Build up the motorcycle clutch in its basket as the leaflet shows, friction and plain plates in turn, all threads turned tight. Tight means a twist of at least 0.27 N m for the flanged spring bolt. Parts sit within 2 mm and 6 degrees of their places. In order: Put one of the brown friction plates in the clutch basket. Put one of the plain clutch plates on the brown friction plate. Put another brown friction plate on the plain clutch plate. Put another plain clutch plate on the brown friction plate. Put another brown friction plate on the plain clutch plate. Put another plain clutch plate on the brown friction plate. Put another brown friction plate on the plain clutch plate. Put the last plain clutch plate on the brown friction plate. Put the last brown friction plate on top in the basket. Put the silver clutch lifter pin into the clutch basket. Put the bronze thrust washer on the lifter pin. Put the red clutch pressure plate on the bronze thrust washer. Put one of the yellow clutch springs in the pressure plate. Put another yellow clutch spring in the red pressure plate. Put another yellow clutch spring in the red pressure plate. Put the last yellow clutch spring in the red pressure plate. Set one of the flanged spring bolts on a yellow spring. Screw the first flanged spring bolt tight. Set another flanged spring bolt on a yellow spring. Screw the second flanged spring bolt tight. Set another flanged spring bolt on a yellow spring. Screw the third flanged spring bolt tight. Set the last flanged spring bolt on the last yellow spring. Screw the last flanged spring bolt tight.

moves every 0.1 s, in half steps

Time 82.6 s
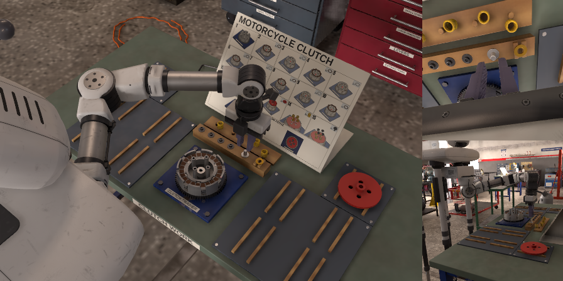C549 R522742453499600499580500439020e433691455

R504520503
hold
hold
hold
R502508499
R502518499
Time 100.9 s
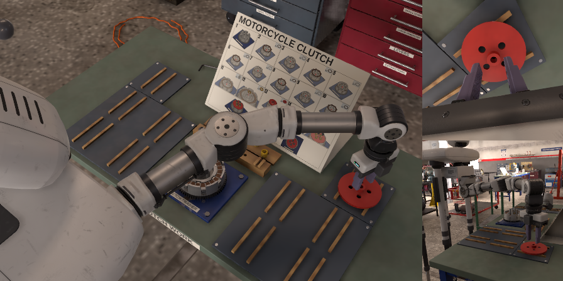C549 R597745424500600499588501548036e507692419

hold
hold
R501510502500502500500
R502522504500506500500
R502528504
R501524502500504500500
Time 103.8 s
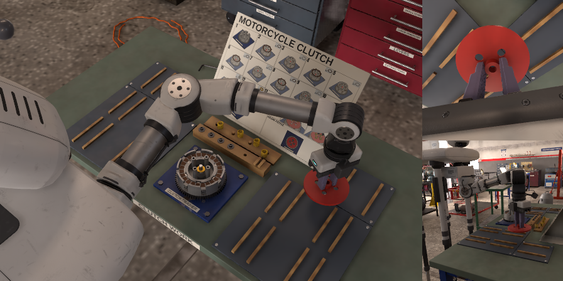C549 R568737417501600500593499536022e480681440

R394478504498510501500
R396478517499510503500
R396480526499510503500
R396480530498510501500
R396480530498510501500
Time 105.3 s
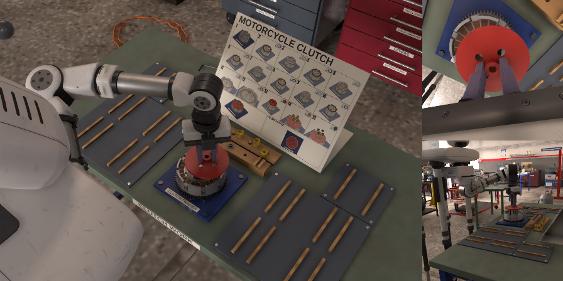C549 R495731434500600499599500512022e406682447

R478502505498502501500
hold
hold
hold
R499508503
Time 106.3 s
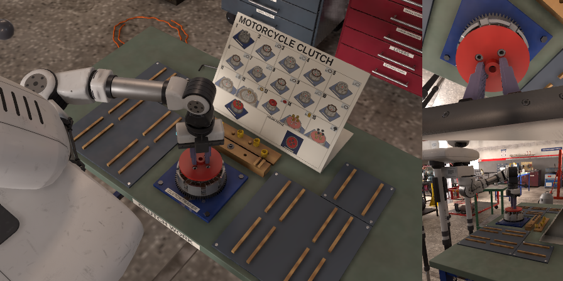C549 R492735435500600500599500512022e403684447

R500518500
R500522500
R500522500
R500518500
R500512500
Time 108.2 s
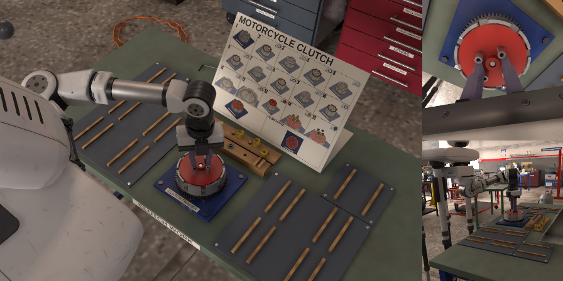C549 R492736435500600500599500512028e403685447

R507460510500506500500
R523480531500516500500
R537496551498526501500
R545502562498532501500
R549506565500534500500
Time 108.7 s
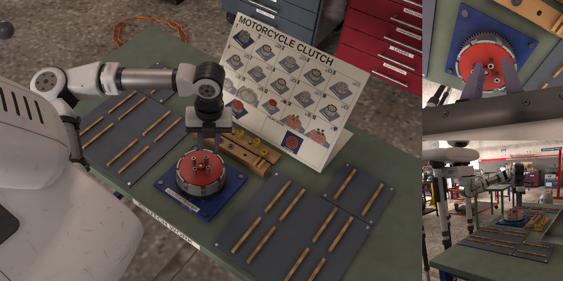C549 R498730444500600499600500495028e410685449

R550510567502536499500
R550516567502536499500
R548522568500536500500
R547528566501536502500
R546530564502536499500
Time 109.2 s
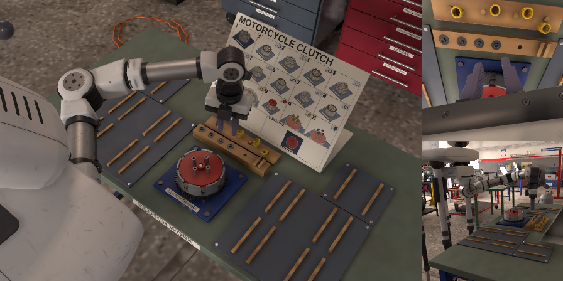C549 R511735461499600498593500463028e423690454

R544534560502534499500
R542540555502534499500
R532542540502530499500
R516536523502520499500
R505526509500512500500
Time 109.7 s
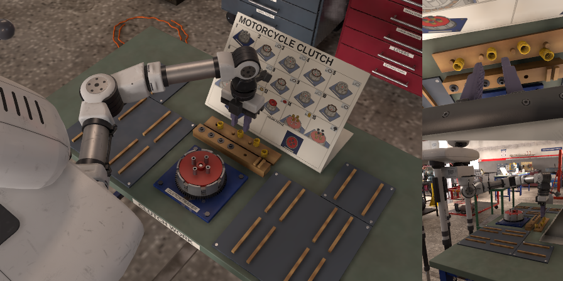C549 R520744473500600499580499439028e433696455

hold
hold
hold
R503510501
R504520503
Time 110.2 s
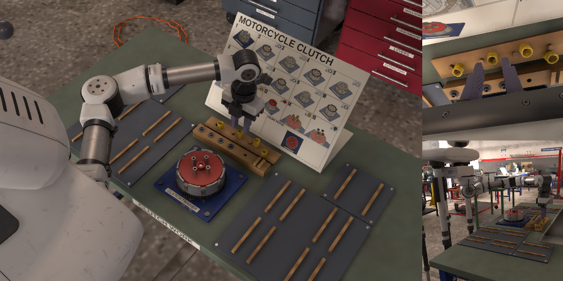C549 R521747474500600499578499438028e433697456

R504524503
R503522501
R500516500
R500510500
R500504500502500499500
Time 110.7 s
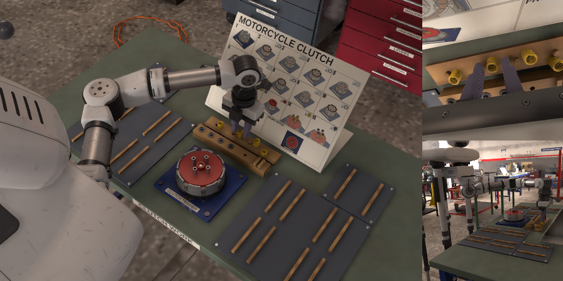C549 R521751474500600499578499438028e433700456

hold
hold
R500500500500500500472
hold
hold
hold
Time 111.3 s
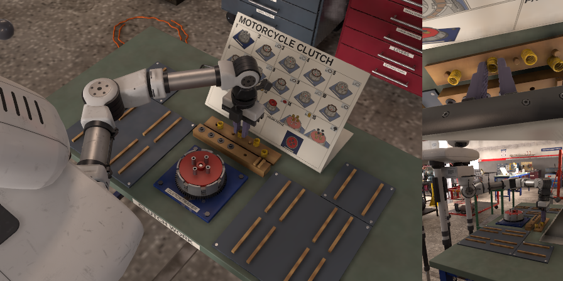C549 R521752474500600499578499438017e433700456

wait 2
R500498500
R500494500
R500488500
R500478500
R499468498
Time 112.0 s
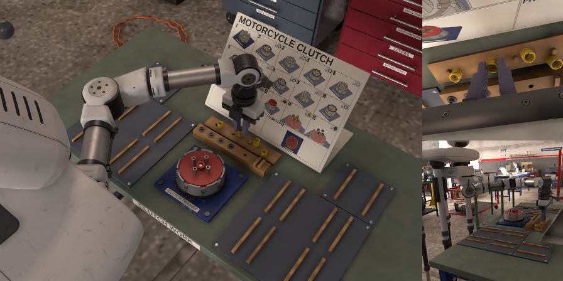C549 R521749474500600499578499438017e433698456

R493458490
R483450480
R472440463
R461436446
R453442434
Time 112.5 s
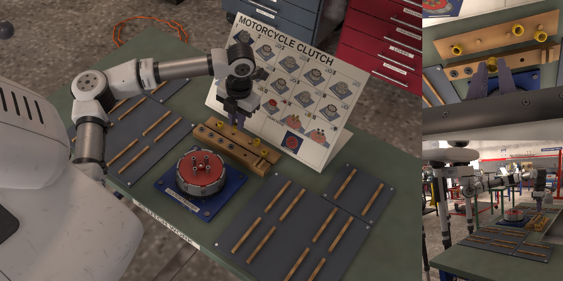C549 R515735466500600500578500438017e427691454

R448454430e444458483
R445476427e439450477
R447494426
R452506432
R460508444
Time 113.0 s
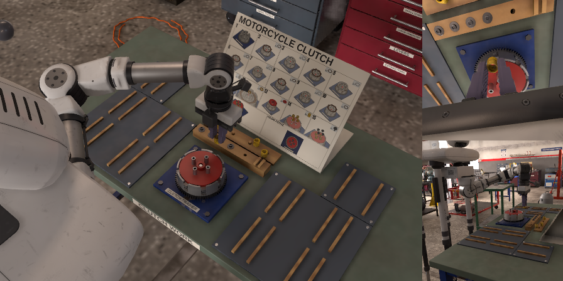C549 R502730448500600500578500438017e413683450

R468508456
R473506464
R482504473
R489502483
hold
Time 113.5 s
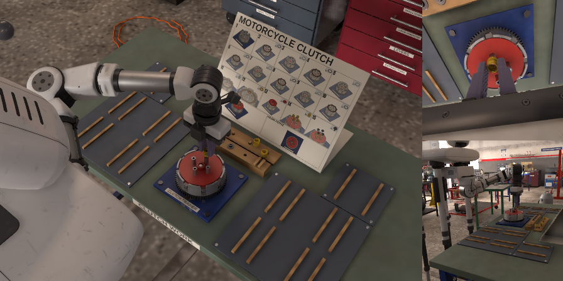C549 R496731439500600499578500438017e407683448

R497502499
hold
R500500500
hold
R500502500
R500506500
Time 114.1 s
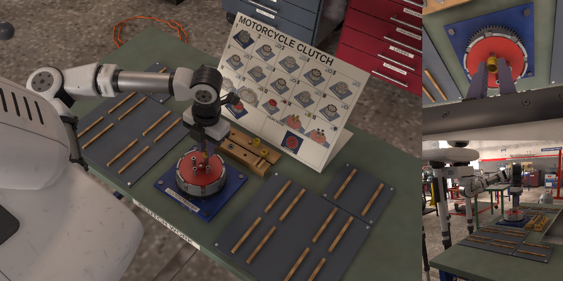C549 R495731439499600499578500438017e407684448

R500508500
R500506500
R500508500
R500512500
R500516500
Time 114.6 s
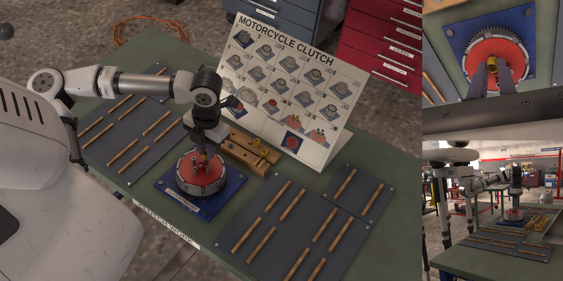C549 R495734439499600499578500438017e407685448

R500518500
R500516500
R500514500
R502510499
hold
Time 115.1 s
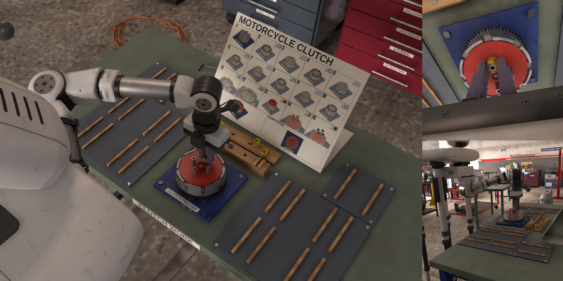C549 R496738439500600499578500438017e407687449

R500502500
hold
hold
R500500500500500500510
R500500500500500500507
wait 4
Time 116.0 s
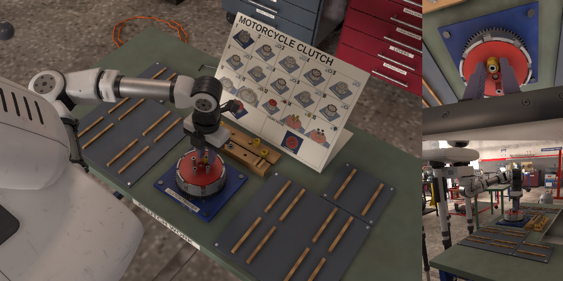C549 R495738439500600499578500438024e407687449

R500496500
R499478498
R502460499500500500504
R516452505
R537458510
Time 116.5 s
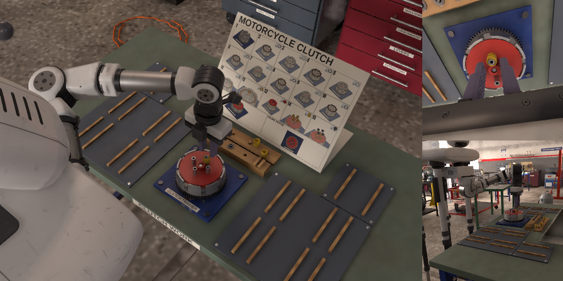C549 R498730440500600499578500438027e408684448

R565478518
R587498525
R595518532
R595532537
R592542539
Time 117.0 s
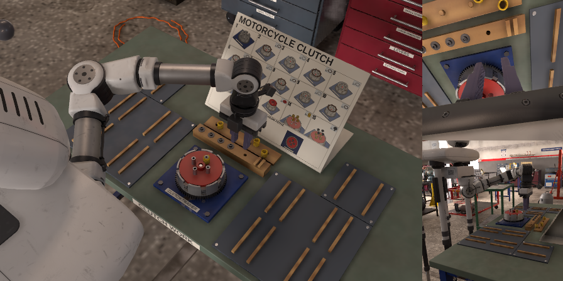C549 R520732447499600499578500438028e429683453

R587546539
R576552535
R562552529
R538546517
R515534508
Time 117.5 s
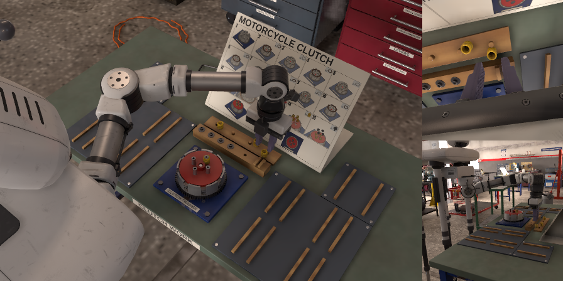C549 R536744454499600499578500438028e446690454

R504520503
R501508502
hold
hold
R501510502
R502520504
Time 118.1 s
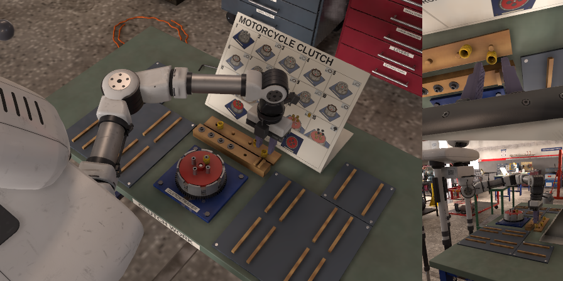C549 R536746455500600499578500438028e446691454

R502524504
R501520502
R500516500
R500510500
hold
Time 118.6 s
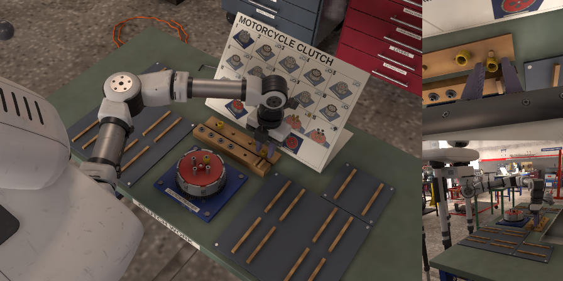C549 R536751455500600499578500438028e447694455

hold
R500500500500500500472
hold
hold
hold
hold
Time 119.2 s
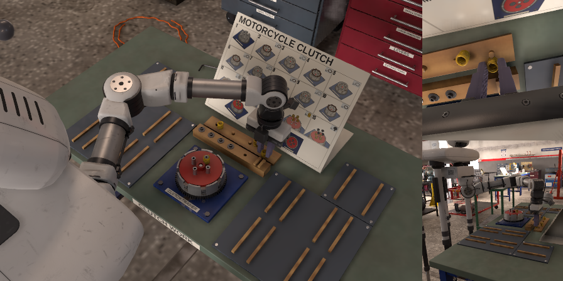C549 R536751455500600499578500438017e447694455

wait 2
R500496500
R500490500
R500478500
R497468499
R488456495
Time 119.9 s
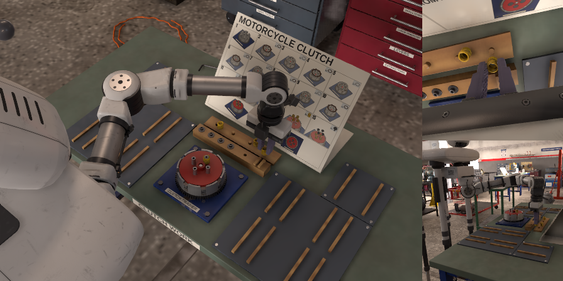C549 R536747455500600499578499438017e446692454

R474446489
R452436477
R434434468
R422442461
R418456454
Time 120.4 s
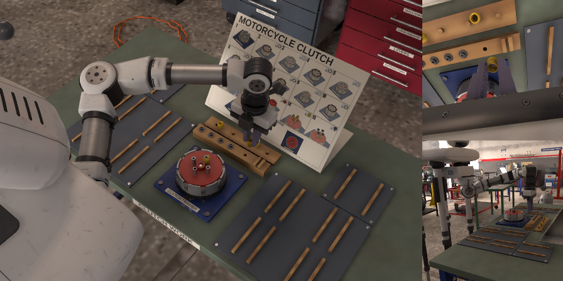C549 R523732449500600500578500438017e433683453

R417478448e422482488
R418498445498500501500e424490487
R427508450
R439508455
R450508463
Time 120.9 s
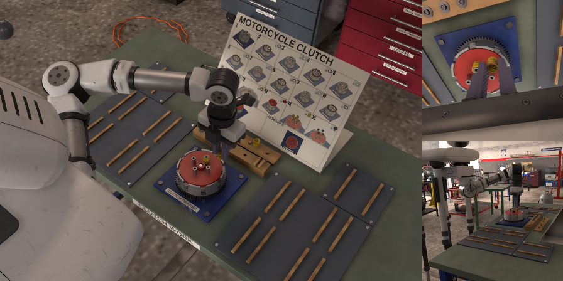C549 R503730435500600500578500438017e415681450

R460506471
R474504480
R483502489
R492502493
hold
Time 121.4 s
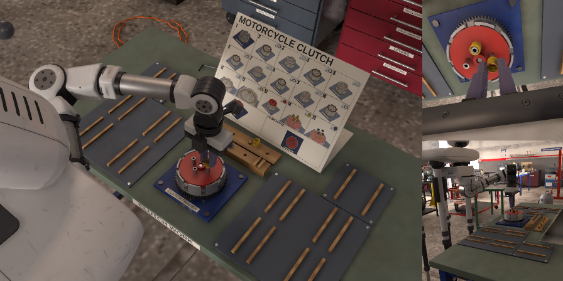C549 R496731431500600499578500438017e409682448

R500500500
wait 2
R501502502
R499506503
R498508501
R500508500
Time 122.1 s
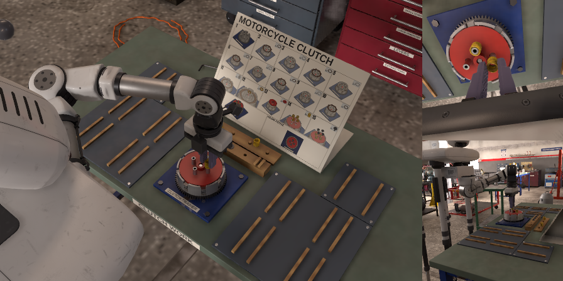C549 R496732431500600499578500438017e409682448

R500508500
R500514500
R500522500
R500520500
R500516500
